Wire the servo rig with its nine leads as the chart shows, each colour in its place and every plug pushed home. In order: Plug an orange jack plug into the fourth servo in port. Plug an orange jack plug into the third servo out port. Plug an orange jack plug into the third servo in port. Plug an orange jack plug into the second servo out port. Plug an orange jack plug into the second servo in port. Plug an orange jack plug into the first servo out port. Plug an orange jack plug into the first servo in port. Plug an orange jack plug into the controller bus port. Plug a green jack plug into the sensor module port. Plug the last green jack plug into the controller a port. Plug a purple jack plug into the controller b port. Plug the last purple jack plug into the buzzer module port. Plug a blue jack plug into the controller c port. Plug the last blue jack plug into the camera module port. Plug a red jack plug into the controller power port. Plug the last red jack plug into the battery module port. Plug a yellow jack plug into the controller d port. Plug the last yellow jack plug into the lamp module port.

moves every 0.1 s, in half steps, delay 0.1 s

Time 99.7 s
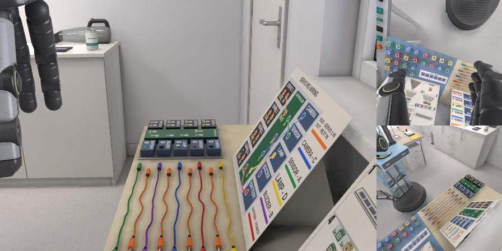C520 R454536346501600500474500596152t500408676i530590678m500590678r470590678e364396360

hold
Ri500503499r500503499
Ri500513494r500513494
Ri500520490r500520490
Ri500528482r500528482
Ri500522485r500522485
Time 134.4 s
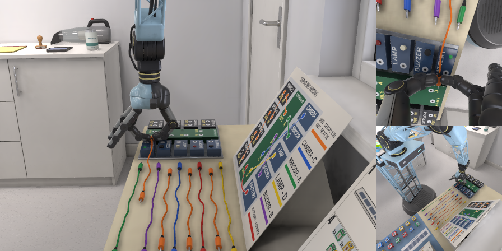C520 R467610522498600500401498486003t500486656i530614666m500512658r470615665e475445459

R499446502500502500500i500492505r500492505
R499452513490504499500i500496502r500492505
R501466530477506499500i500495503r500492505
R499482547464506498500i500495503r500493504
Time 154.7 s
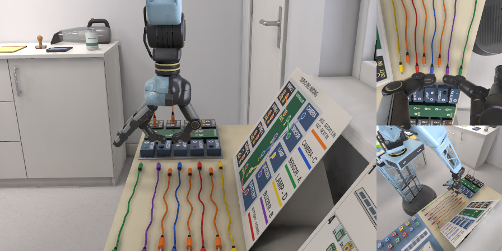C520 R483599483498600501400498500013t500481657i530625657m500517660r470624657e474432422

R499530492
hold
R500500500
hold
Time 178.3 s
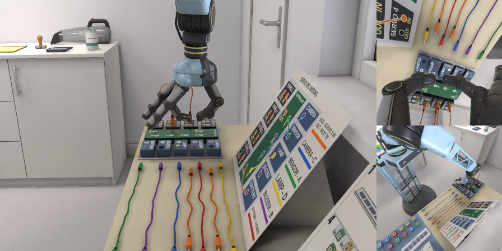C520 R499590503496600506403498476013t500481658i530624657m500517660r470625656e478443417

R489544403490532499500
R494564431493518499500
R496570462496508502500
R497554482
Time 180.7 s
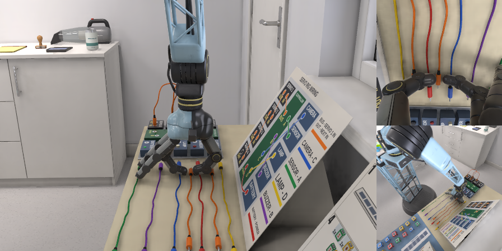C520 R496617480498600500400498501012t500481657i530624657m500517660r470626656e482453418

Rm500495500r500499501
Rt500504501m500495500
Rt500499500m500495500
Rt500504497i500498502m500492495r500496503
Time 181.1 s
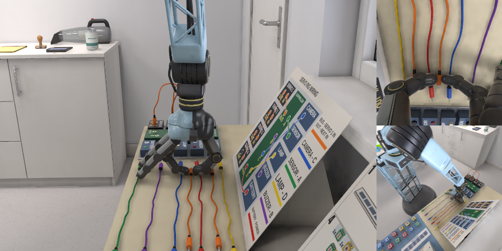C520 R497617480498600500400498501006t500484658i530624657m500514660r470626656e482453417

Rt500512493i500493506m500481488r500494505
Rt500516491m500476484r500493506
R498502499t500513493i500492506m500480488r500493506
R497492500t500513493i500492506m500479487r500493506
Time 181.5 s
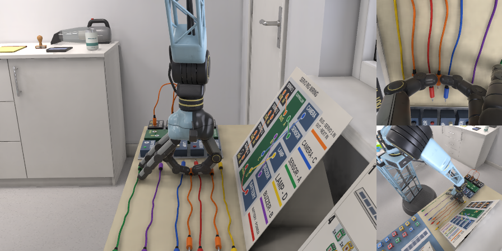C520 R497617480497600500400497501003t500485657i530619662m500511659r470624657e482453417

R499478502t500514492i500492506m500478486r500492506
R501470508490500499500t500515492i500492505m500477485r500492506
R504468517479500503500t500515491i500493505m500476484r500492506
R505478528472498505500t500516490i500494504m500475483r500492505
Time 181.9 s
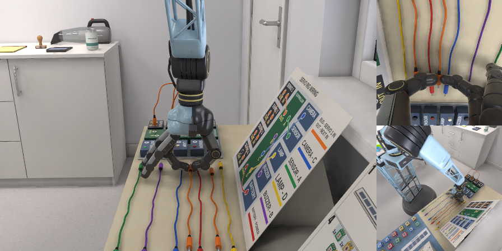C520 R496614480497600498400497501003t500486657i530610668m500512660r470616664e481450418

R505486531466498505500i500494503r500492505
R505490531464498508500i500497502m500474482r500492505
R505490534464498508500t500516489i500497501m500473481r500492505
R506488532464496508500t500517489i500496502r500492505
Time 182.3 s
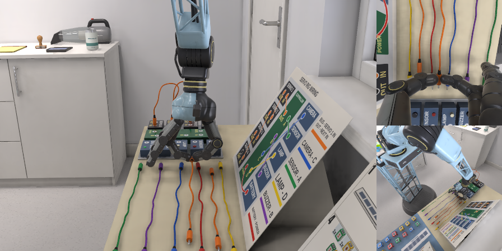C520 R498610485493597476400493500002t500486657i530603673m500512660r470607670e482453434

R505488531462496507500i500497501m500472480r500493504
R506490532464496505500t500518488i500496502
R505492534464494505500i500496502m500471479r500497501
R503490530466494505500i500495502r500498501
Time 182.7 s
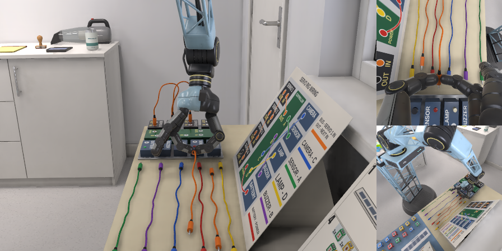C520 R499608491489587453401487500002t500486657i530600674m500512660r470598675e481460453

R502492525471496506500
R502494515482498503500r500498501
R500498506
hold
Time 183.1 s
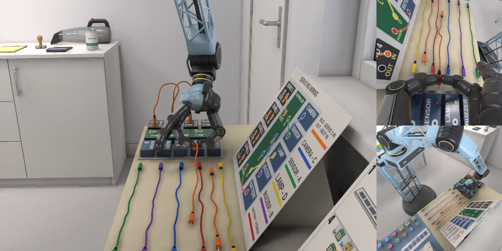C520 R500606496487576437401483500002t500486657i530595676m500512660r470596676e479469467

hold
hold
hold
Ri500512494r500513493
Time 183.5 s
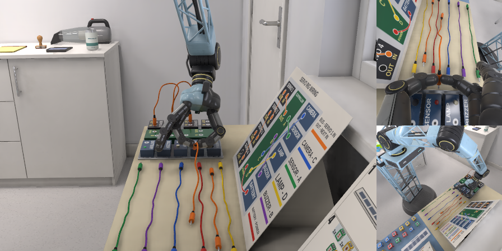C520 R500606496487576436401484500002t500486657i530595676m500512660r470595676e478469468

Ri500518490r500518490
Ri500517490r500517490
Ri500517488r500517488
Ri500515489r500515488
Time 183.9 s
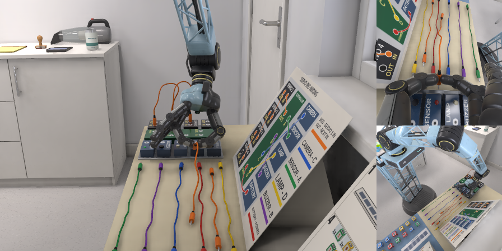C520 R500606496487576436401484500002t500486657i530611667m500512660r470612667e478469468

Rr500512490
Ri500507494
hold
hold
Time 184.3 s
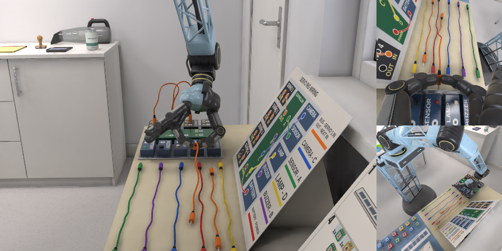C520 R500606496487576436401484500002t500486657i530624658m500512660r470625656e478469468

R501512511499500502500
R499520523
R499514526507502498500
R500498518520504496500
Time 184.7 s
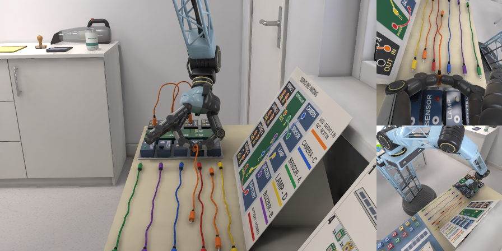C520 R499608499487576436401483500002t500486657i530623659m500512660r470626656e478472470

R500490518532504494500
R500488524539504492500
R498488530543506493500
R495490530543504493500
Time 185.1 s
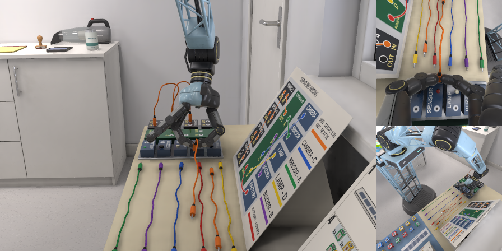C520 R500607502490588454401488500003t500486658i530623659m500512662r470626656e480464461

R496496523541504493500
R498494517534504495500
R500476506518502495500
R501456508504498495500
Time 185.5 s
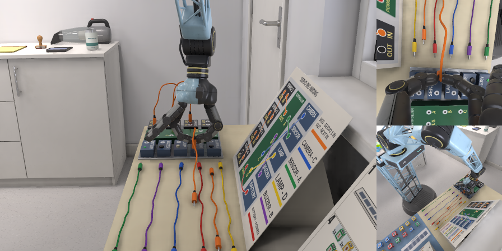C520 R499606507493597477400493501003t500486658i530623659m500513662r470626656e481456448

R496452541495486493500
R491466577491474492500
R487482606491464495500
R487494619496460499500
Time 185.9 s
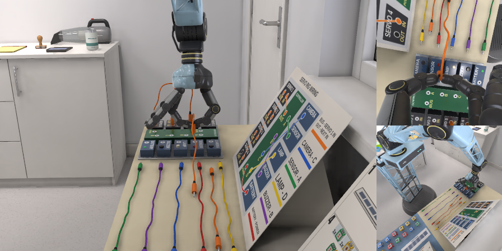C520 R498598518501597474401498488003t500486658i530623659m500512662r470626656e478450454

R487498621498458499500
R489500623501458498500
R487500621501460498500
R489504610501462498500
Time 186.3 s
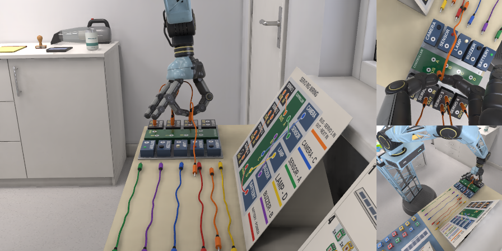C520 R496597543509596475409498459003t500486658i530623659m500512662r470626656e474456472

R493518578501472498500
R496530544501486498500
R500524516501496498500
R500510503501498498500
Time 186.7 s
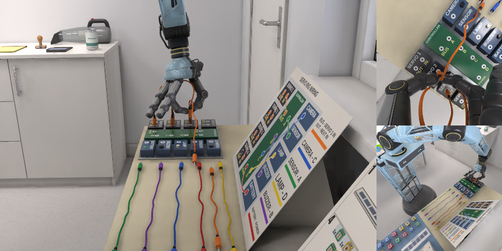C520 R495602558513596476417498444003t500486658i530623659m500512662r470626656e470465484

hold
hold
hold
R500504500502500501500
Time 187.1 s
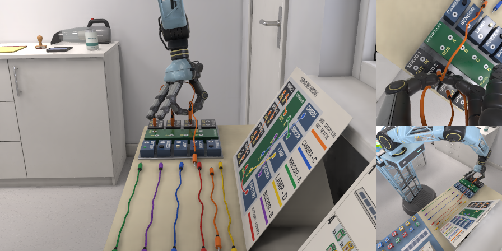C520 R495602558514596477417498444003t500486658i530623659m500512662r470626656e470465484

R500508500503500505500
R500514500502500507500
R500516500
R500516500
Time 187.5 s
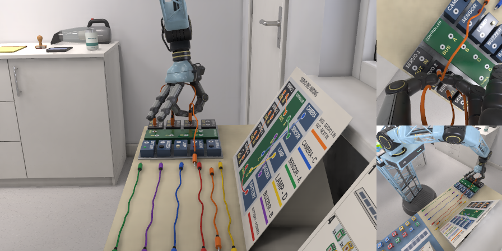C520 R495604558510597478417496444003t500486658i530623659m500512662r470626656e471467483

R500516500
R500516500
R500520500
R500520500
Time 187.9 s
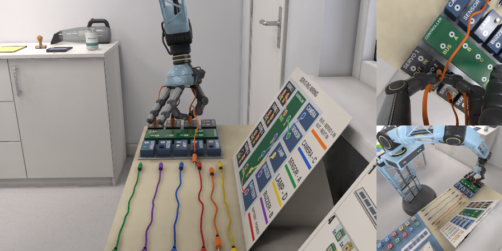C520 R495606558510597478417496444003t500486658i530623659m500513661r470626656e471469484

R501522498
R500518500
hold
hold
R498512499502500501500t500497500m500502498r500499501
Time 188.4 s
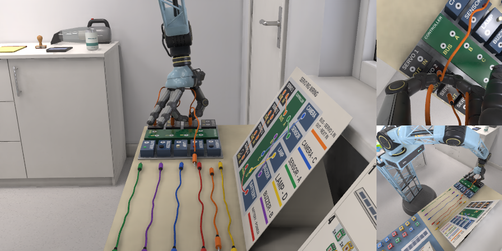C520 R495608558510597478417496444003t500486658i530623659m500513661r470626656e471471484

R498510499t500493500m500505498
R500506500t500493500m500506498
R500498500t500493501m500506500
R500490500t500495501
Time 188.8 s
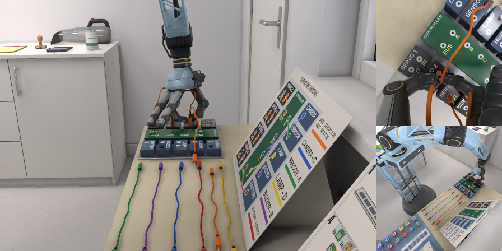C520 R495609558510597479417496444011t500482657i530623659m500516659r470625657e472471484

R500486500m500500501
R506470500t500499501m500498501
R513450501t500502500
R528426498t500503500
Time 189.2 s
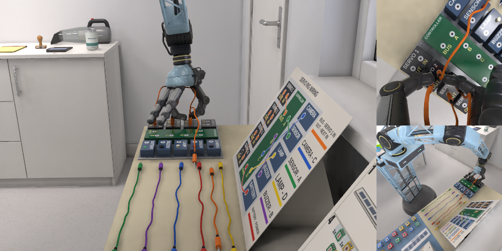C520 R496605558510597479417496444018t500477658i530623659m500518660r470625657e472469483

R540414490499504502500
R538422459503512505500
R524448420505522510500
R509482386507530514500
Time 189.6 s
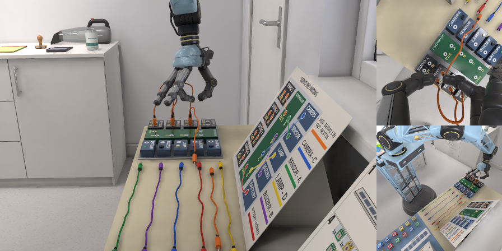C520 R502589555508597479415496447014t500480658i530623659m500517660r470625657e473459476

R496506374510534516500
R488518368511536518500
R487518366512538516500
R487520366512538516500
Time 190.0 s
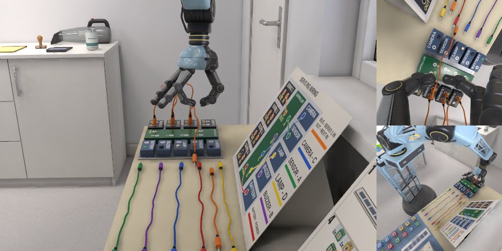C520 R502588530494599485406490467013t500480658i530623659m500517660r470625657e479452452

R487526372512536513500
R490548393509528511500
R492570424506518508500e515544428
R496574456503508505500
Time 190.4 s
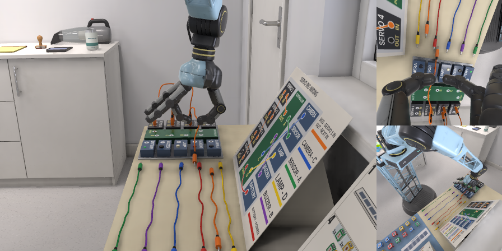C520 R499594505484599497402484490013t500480658i530623659m500517660r470625657e481450426

R498558477
R499530492
hold
R500500500
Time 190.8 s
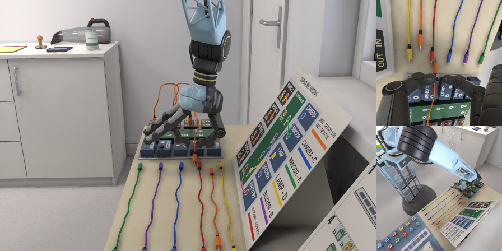C520 R498606499482598499402481493013t500480658i530623659m500517660r470625657e484459421

hold
R500504500
R501522498
R503542500500502500500
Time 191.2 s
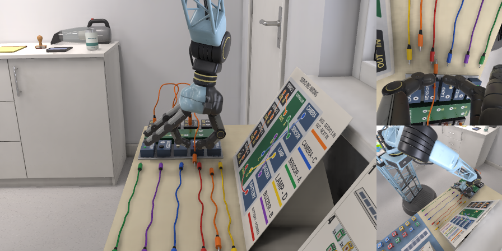C520 R498607499482598499402482493013t500480658i530623659m500517660r470625657e484459421

R503544500
R501532498
R498516499
hold
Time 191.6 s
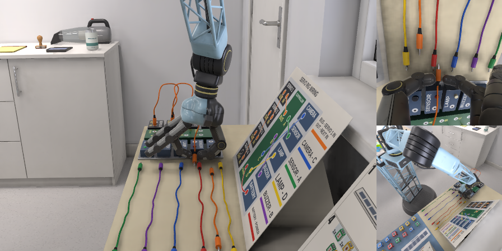C520 R499615499481598499402481494013t500480658i530623659m500517660r470625657e485466423

hold
hold
Rt500503500i500502498m500496500
Rt500504500m500495500
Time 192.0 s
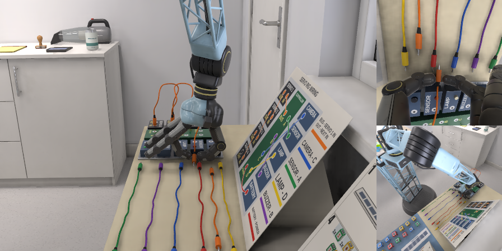C520 R499615499482598499402482494013t500480658i530623659m500517660r470625657e485465423

Rt500504500m500495500
Rt500500499m500499500
Rt500506496i500501499m500489494r500497503
Rt500512492i500498502m500479486r500493506
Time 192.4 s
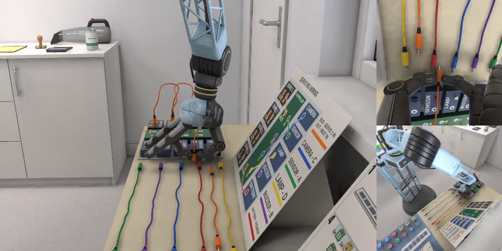C520 R499615499482598499402482494008t500482658i530622660m500514661r470625657e485465423

Rt500518488i500494505m500472479r500493506
Rt500517489i500492506m500474481r500492506
R502490501502500501500t500518490i500492506m500473482r500492506
R502470501504500501500i500494505r500492506
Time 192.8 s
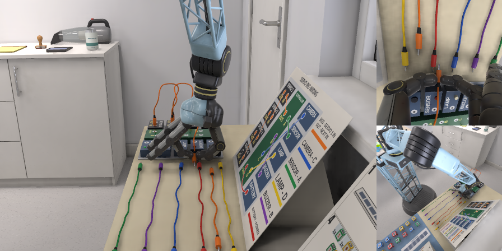C520 R499615499482598499402482494004t500484657i530613666m500511659r470617664e485465423

R499454504508502499500i500498502r500492505
R495448512511504499500i500499500m500473481r500492505
R485454527514504502500r500492505
R475470544519506503500r500492505
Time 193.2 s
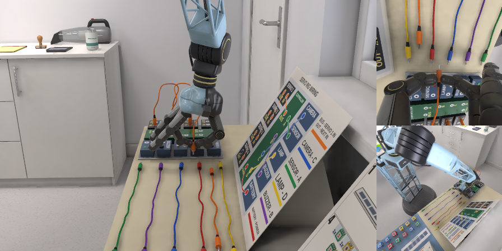C520 R498606501482598506402482494003t500485657i530607671m500512659r470607670e484460419

R463486558521508503500i500503498r500493504
R459498562523508501500
R456502565523508501500
R456502565524508503500i500504497r500498501
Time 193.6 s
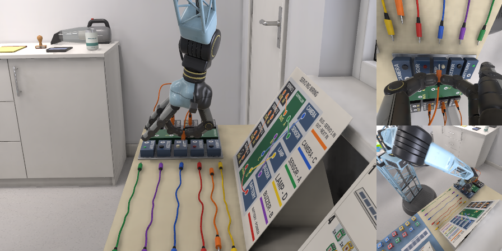C520 R489603515482596523402482497003t500485657i530604673m500512659r470599675e484460416

R456502565524508503500
R458502564523508501500
R462500559521508500500
R467502550518506500500
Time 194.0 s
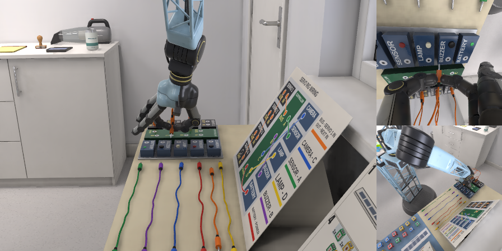C520 R482603528482591537402481500003t500485657i530602674m500512659r470598675e484462417

R477502533513504501500
hold
R497498503503502500500
hold
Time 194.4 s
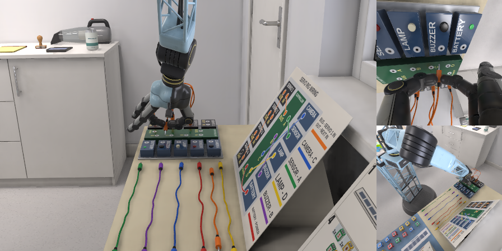C520 R478603534483588544402481501003t500485657i530602674m500512659r470598675e485463420

hold
hold
Ri500507496r500515491
Rr500517489
Ri500507495r500517489
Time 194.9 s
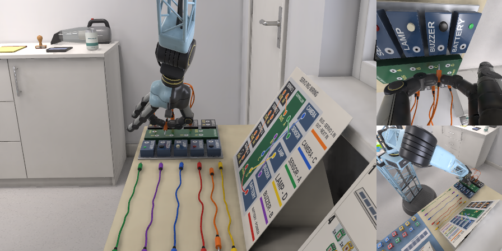C520 R478603534484588544402481502003t500485657i530602674m500512659r470600674e485463420

Ri500507495r500516488
Ri500507495r500513489
Ri500507495
Ri500507495
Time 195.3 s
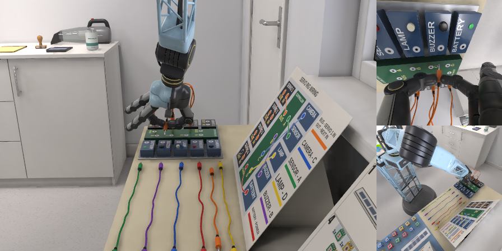C520 R478603534484588544402481502003t500485657i530607671m500512659r470623658e485463420

Ri500507495r500506495
hold
hold
R500510497490498499500
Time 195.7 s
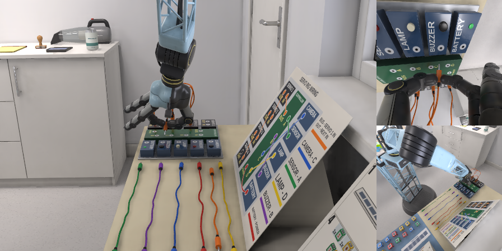C520 R478603534484588544402481502003t500485657i530611668m500512659r470625657e485463420

R500518494482496500500
R498522496477494499500
R499520492477494499500
R500510484481496497500
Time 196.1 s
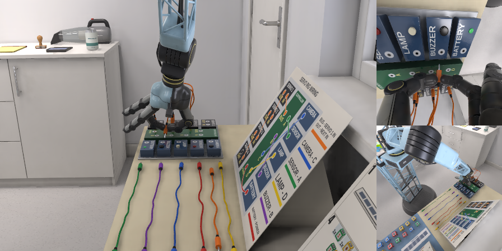C520 R478606533483592535402481501003t500485657i530612667m500512659r470627655e484462427

R501500474485498493500
R499490459486498485500
R496484449487498481500
R499468462492500485500
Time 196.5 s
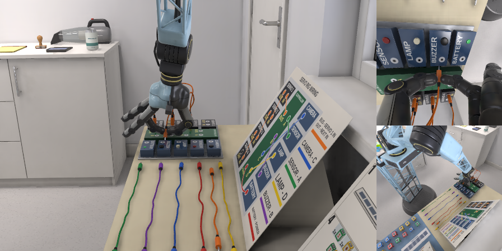C520 R477607528487596524401486501004t500485657i530612667m500512660r470627655e482454436

R503450487499498492500
R517434514507488492500
R529430536511478491500
R544452557508466494500
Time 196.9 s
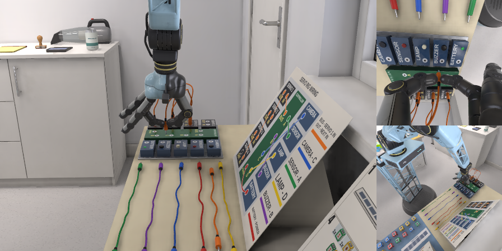C520 R479598524495597523400495497004t500485658i530612667m500512660r470627655e477440438

R553484567504458498500
R562502575502454501500
R565502581502450501500
R567500585502448501500
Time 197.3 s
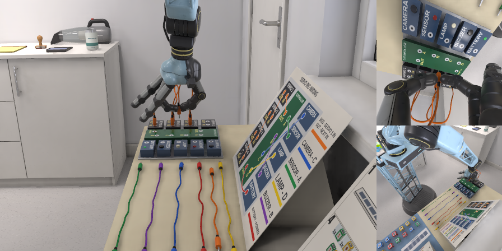C520 R490591537490596525405498469004t500485658i530612667m500512660r470627655e482453432

R570502585501448498500
R570502585501448498500
R562512578501454498500
R553530564501460498500
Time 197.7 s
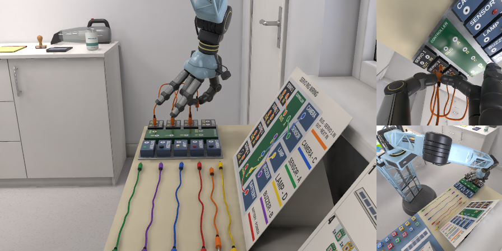C520 R505591554481596519424498435004t500485658i530612667m500512660r470627655e486475443

R534544543501474496500
R515550519
R503538505501498496500
R500518500
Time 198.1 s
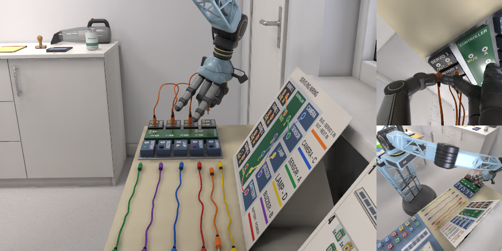C520 R512599564477596516438498421004t500485658i530612667m500512660r470627655e484489456

hold
hold
hold
R500502500
